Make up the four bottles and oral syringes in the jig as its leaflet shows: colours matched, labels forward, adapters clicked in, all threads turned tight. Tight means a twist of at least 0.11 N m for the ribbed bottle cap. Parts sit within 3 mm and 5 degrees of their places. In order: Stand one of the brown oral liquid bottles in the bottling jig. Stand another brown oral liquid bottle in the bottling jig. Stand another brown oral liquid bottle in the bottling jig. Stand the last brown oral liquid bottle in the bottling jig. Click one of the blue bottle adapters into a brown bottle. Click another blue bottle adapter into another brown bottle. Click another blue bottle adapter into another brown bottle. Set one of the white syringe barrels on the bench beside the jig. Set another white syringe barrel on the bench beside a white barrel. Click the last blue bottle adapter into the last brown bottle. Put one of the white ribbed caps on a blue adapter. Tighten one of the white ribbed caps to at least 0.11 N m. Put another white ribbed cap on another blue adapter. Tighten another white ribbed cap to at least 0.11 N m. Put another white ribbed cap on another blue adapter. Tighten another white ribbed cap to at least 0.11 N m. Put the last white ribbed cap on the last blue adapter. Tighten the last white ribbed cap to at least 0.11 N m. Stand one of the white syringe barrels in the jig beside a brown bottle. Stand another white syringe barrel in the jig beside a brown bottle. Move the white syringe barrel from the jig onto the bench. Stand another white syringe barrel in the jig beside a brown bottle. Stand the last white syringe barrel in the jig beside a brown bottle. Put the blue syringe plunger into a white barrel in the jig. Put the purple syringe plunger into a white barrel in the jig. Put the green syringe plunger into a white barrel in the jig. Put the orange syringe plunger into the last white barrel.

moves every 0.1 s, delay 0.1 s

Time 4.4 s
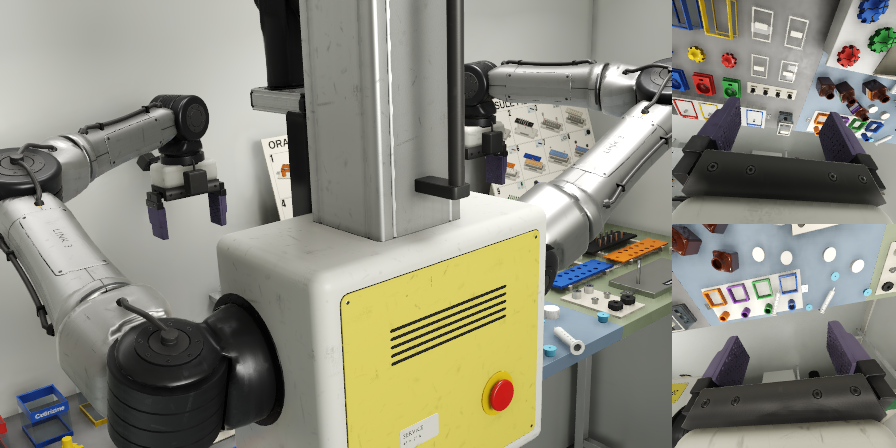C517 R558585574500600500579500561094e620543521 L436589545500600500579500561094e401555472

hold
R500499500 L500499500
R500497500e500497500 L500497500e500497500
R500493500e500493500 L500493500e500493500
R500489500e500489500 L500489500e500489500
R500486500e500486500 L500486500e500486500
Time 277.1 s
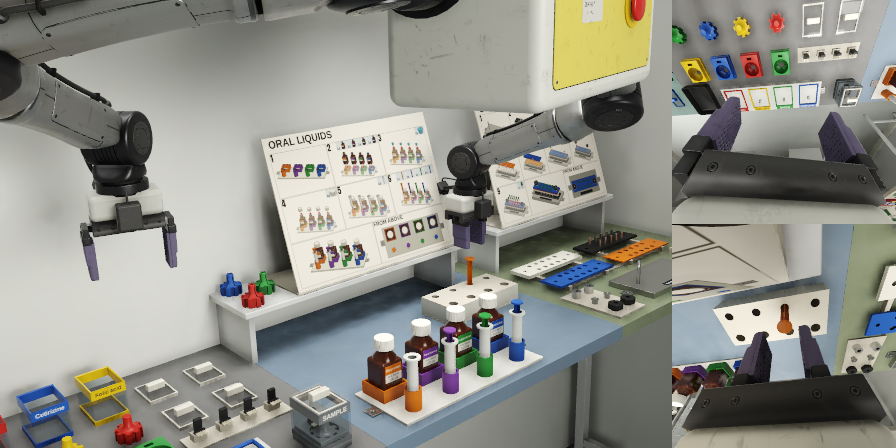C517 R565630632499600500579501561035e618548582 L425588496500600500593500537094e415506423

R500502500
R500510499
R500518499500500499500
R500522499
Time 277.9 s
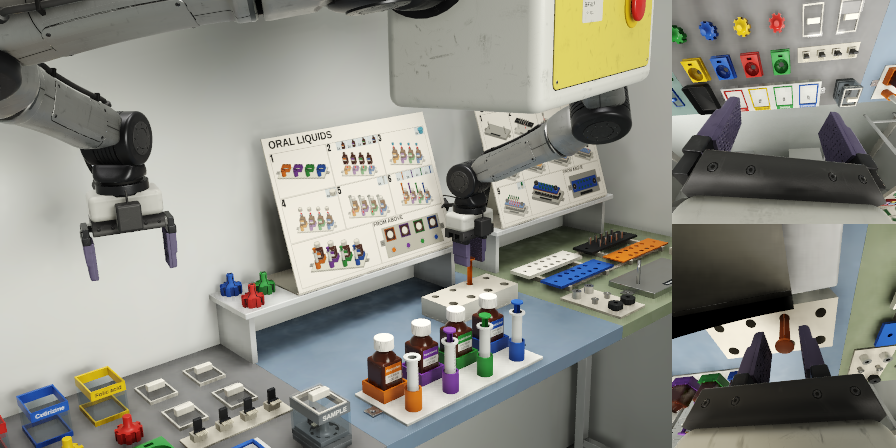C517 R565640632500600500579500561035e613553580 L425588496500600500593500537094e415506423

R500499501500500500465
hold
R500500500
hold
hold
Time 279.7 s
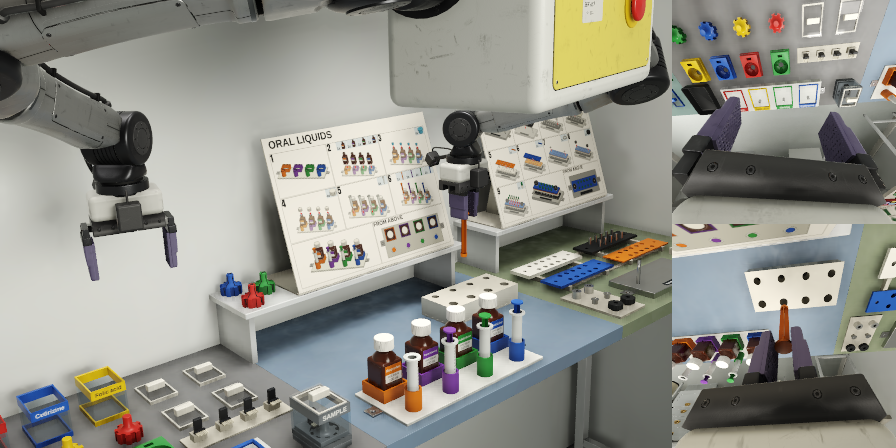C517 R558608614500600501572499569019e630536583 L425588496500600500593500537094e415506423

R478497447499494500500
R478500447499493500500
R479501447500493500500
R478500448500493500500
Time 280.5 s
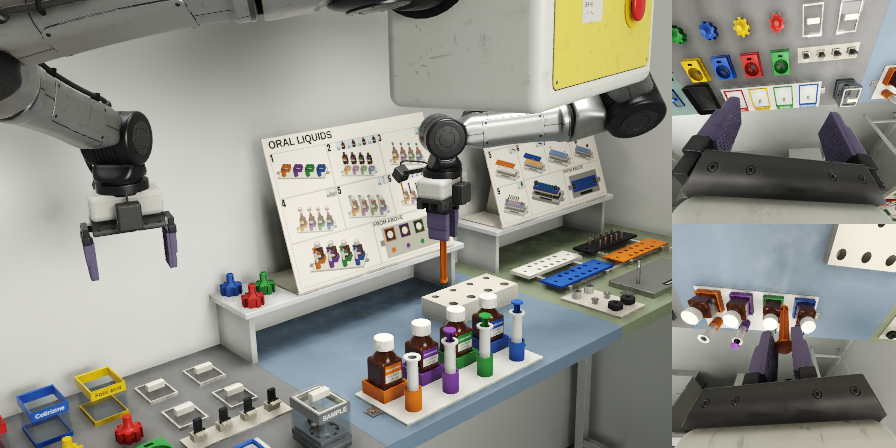C517 R541607568500600500557500582019e621554574 L425588496500600500593500537094e415506423

R478500448500493500500
R478500448500494500500
R478500448499494500500
R479500448499493500500
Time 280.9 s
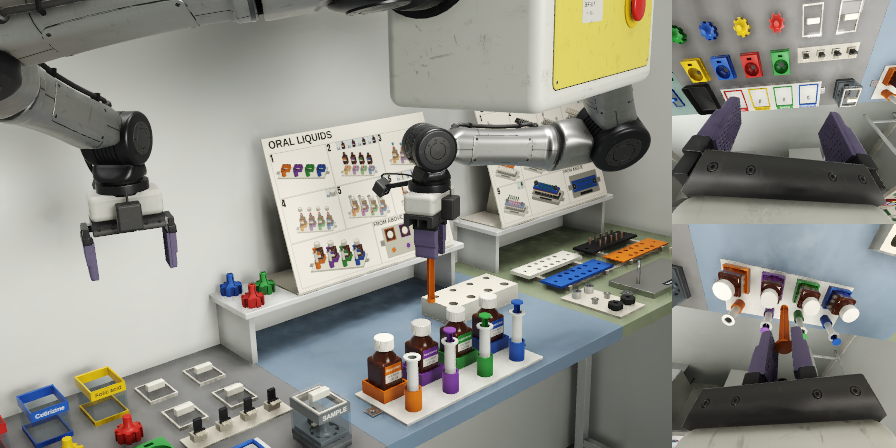C517 R533607546500600501549500587019e610567564 L425588496500600500593500537094e415506423

R479503449500493500500
R480507451500494500500
R485515463500495500500
R491521478500496500500
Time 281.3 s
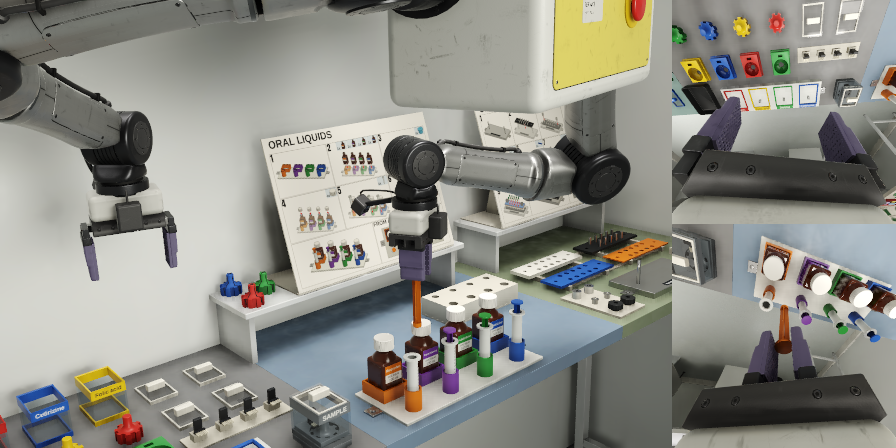C517 R524609524500600500541500591019e599576553 L425588496500600500593500537094e415506423

R497516490
R499506497
hold
hold
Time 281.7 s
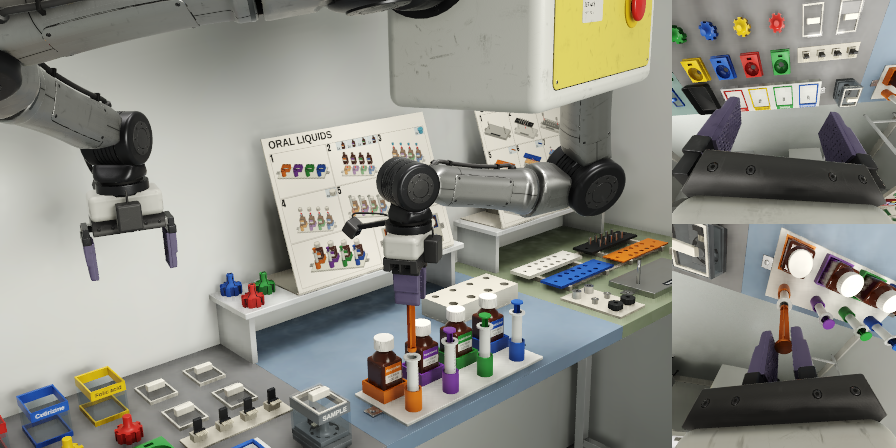C517 R523614520500600500538500592019e598577551 L425588496500600500593500537094e415506423

hold
R500503500
R500506500
R501508500
R501507500
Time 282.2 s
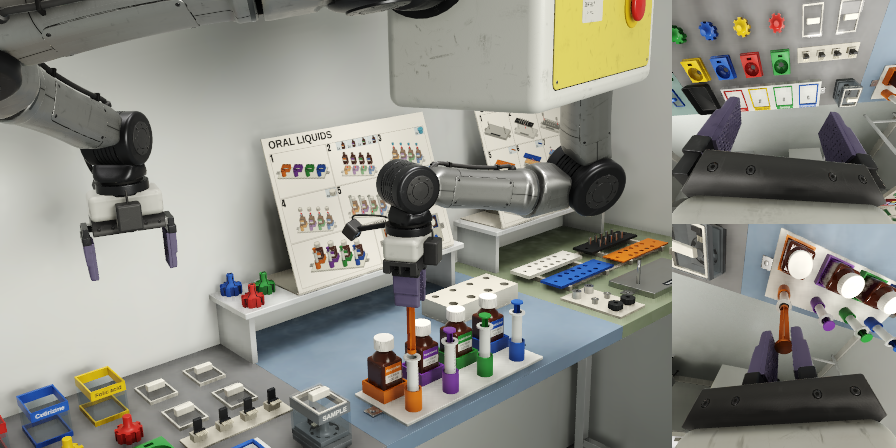C517 R523616520500600500538500592019e598577551 L425588496500600500593500537094e415506423

R500504500
hold
R500500500499500501500
hold
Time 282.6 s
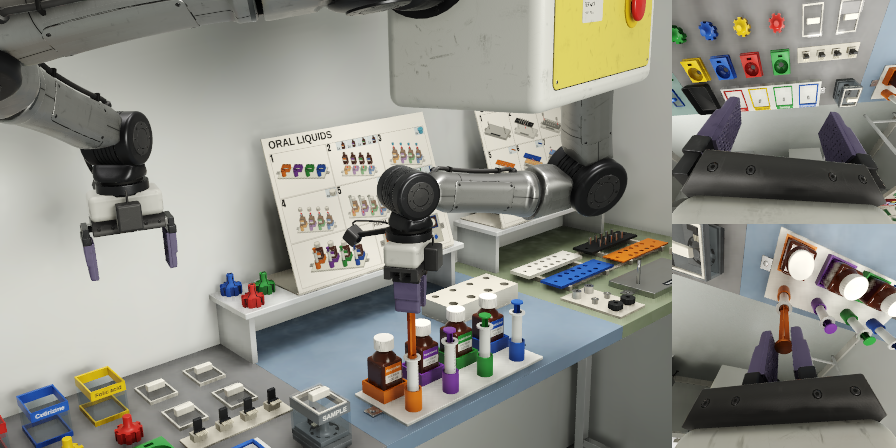C517 R523617520500600500538500592019e599577551 L425588496500600500593500537094e415506423

R500500501500500500500
hold
R500505500
R501514500
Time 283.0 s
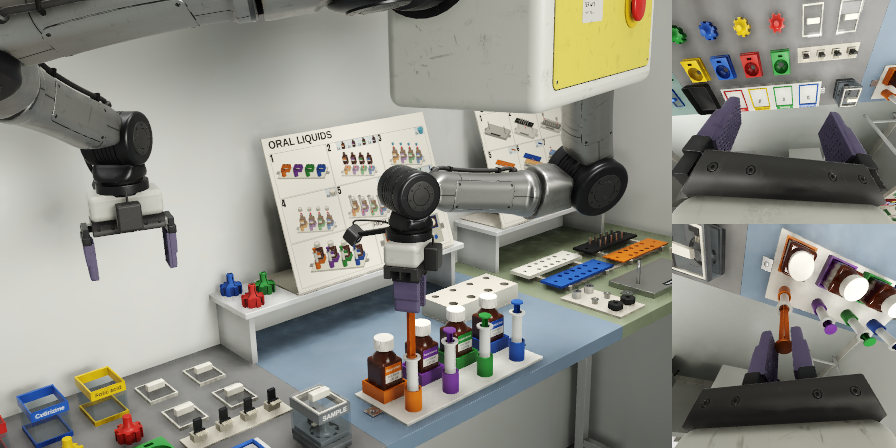C517 R523617520499600500538501592019e599577551 L425588496500600500593500537094e415506423

R501522500e501500500
R500526500e500500499
R499526500
R500525499
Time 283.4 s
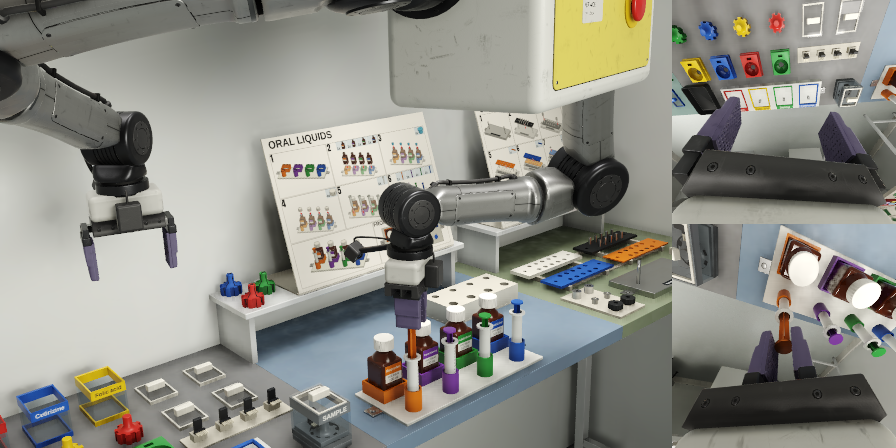C517 R523627520500600500538500592019e599577550 L425588496500600500593500537094e415506423

R500521500
R500515500
R500509500
hold
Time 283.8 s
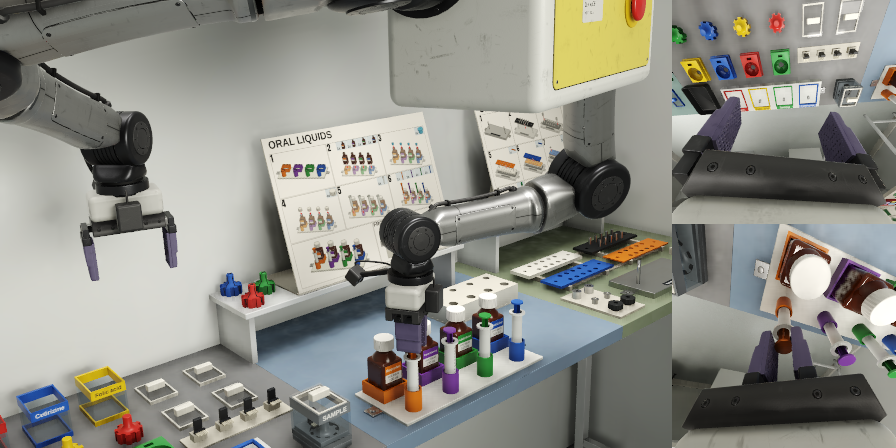C517 R523635520500600500538500592019e599577549 L425588496500600500593500537094e415506423

hold
R500501500500500500513
hold
hold
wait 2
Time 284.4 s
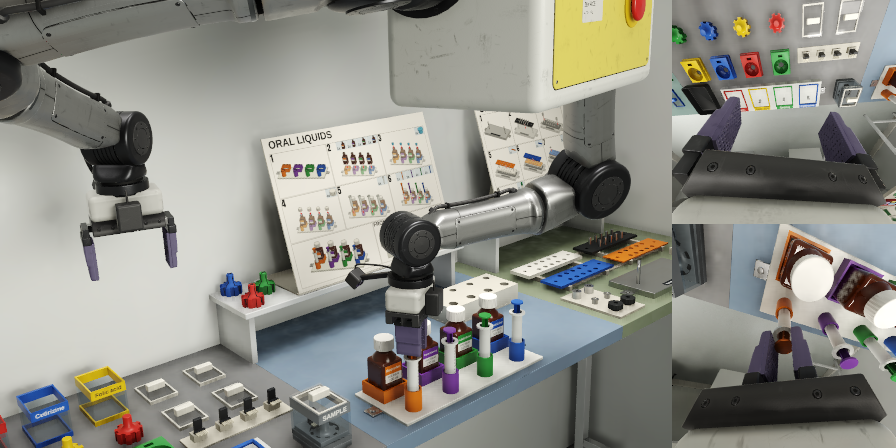C517 R523635520499600500538500592024e599577549 L425588496500600500593500537094e415506423

hold
hold
hold
R501484502500501500500
R504468505500504500538
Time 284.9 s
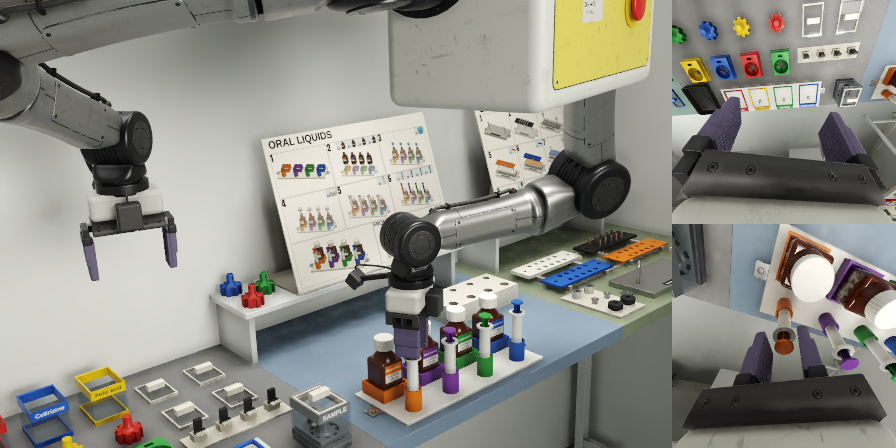C517 R523636520499600500538501592032e599577549 L425588496500600500593500537094e415506423

R515463517500512500500
R526467527500520499500
R533471535500525499500
R533474535500526500500e538480513
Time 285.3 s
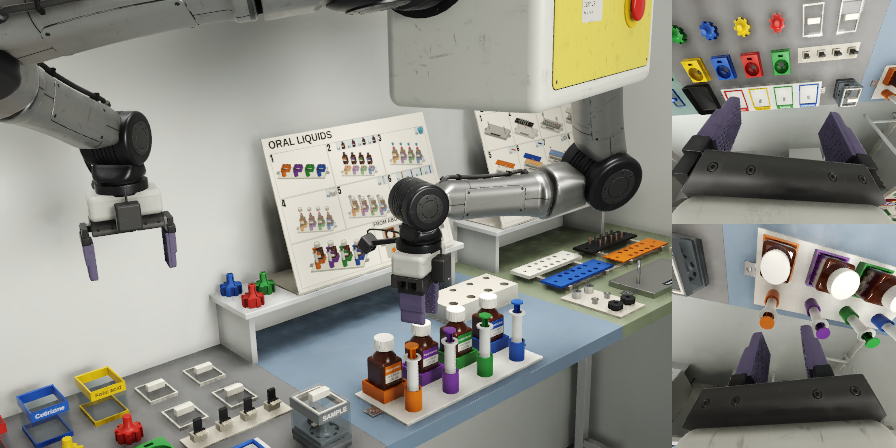C517 R530620529500600500557500582048e611572553 L425588496500600500593500537094e415506423

R528479530500523500500
R521485523500517499500
R511492512500509499500
R504497504
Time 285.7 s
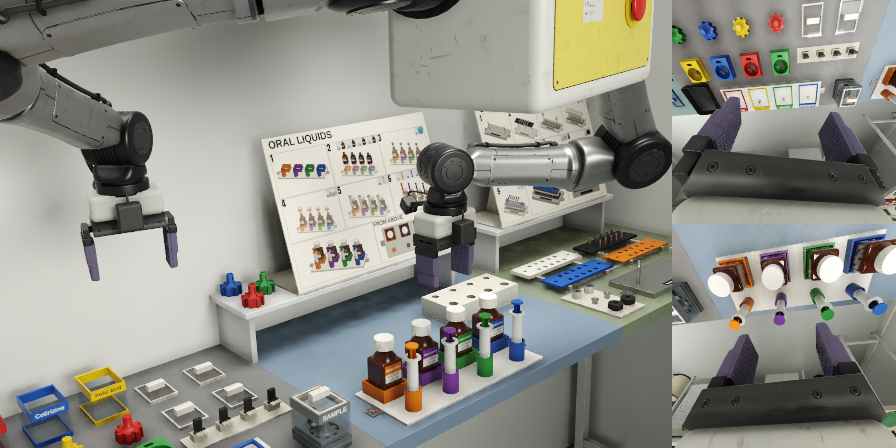C517 R541612541500600500579500562070e621566557 L425588496500600500593500537094e415506423

hold
hold
hold
hold
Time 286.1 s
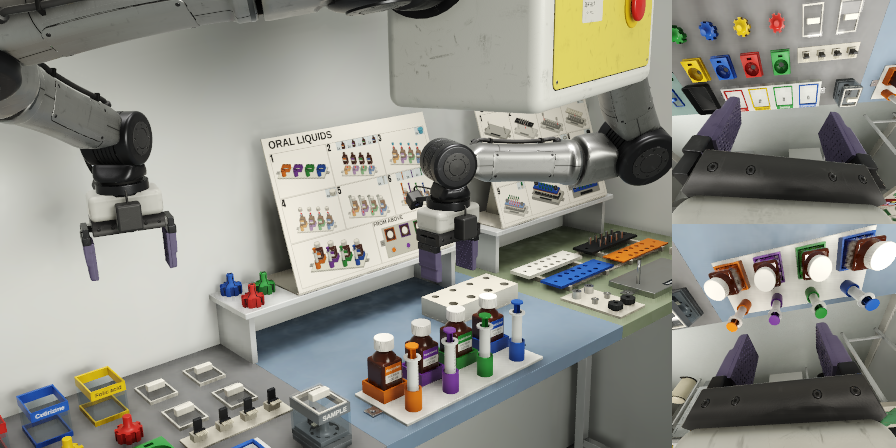C517 R541612541500600500579500561070e621566557 L425588496500600500593500537094e415506423

hold
hold
hold
hold
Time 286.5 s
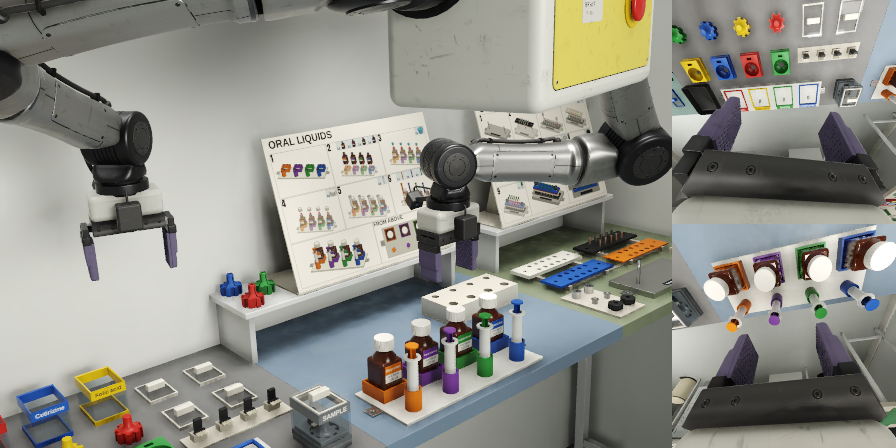C517 R541612541500600500579500561070e621566557 L425588496500600500593500537094e415506423

hold
hold
hold
hold
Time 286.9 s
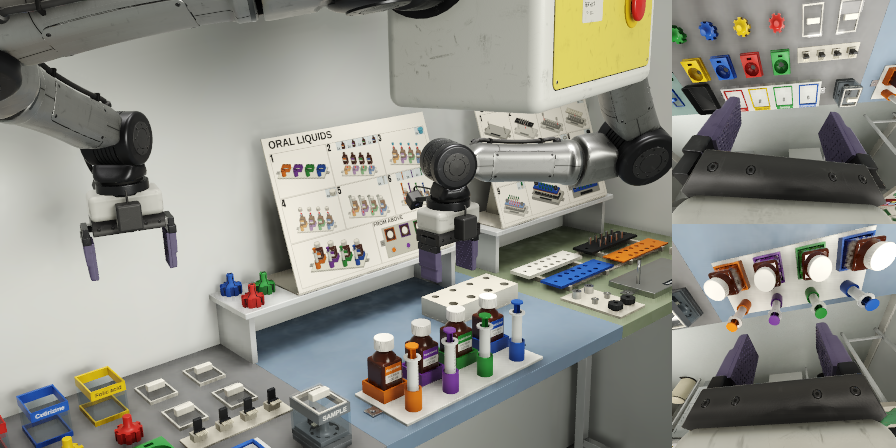C517 R541612541500600500579500561070e621566557 L425588496500600500593500537094e415506423

done
